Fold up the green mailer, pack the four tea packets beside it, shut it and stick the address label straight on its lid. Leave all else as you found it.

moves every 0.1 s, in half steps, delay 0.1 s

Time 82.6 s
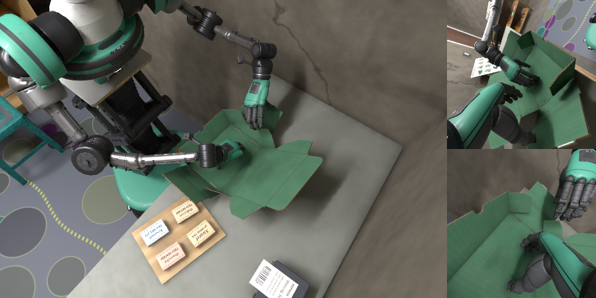C561 R503736364501600500566500575074t515502625i521593626m504589625r488594622l472595607e407687343 L533710393539588473561497579080t515500624i521406626m504404626r488405622l472404606e485690487

Rt502507500m500503501 L513512490500504500500t500494500i500504500m500504500r500504500l500504501
Rm500504501 L514514489t500495500i500504500m500505500r500504500l500504501
Rt502506500m499505501 L514514489501504502500t500495500i500504500m500505500r500504500
Rm499505501 L514516489t500495500i500504500m500505500r500504500l499501499
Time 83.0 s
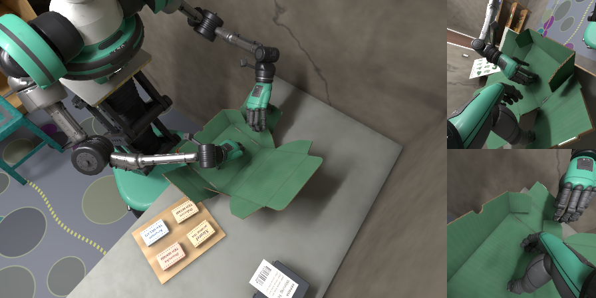C561 R503736364501600500566499575074t515503625i521593626m504589625r488594622l472595607e407687343 L535713391538588472562497578070t515495624i521411626m504409626r488409622l473413610e486689485

Rt502505501m499506501 L518518487500502500500t500495500i500504500m500505500r500504500l499499499
Rt502504501m499507501 L522522486500502500500t500496500i500504500m500505500r500505500l499498499
L526530481500502500500t500496500i500504500m500505500r500505500l499497498
Rt502503501m499508501 L527532477t500496500i500504500m500505500r500505500l499492498
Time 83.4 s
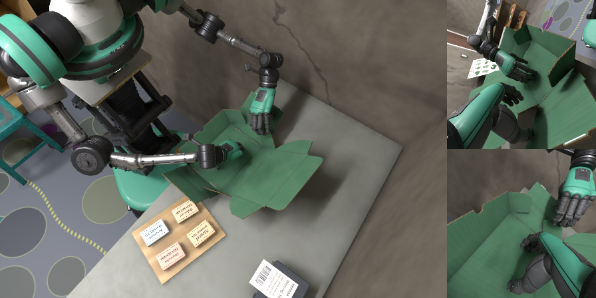C561 R503736364501600500566499575074t515503625i521593626m504590625r488594622l472595607e407687343 L538716389537588472564497577059t515490624i521415626m504416626r488414622l473418611e487689481

L523530478t500496500i500504500m500505500r500505500
Rt502502501m499508501 L517522482t500496500i500507500m500505500r500505500
Rt502502500m500508500 L508514487t500496500i500505500m500506500r500505500
L502506489t500493500i500505500m500506500r499505500
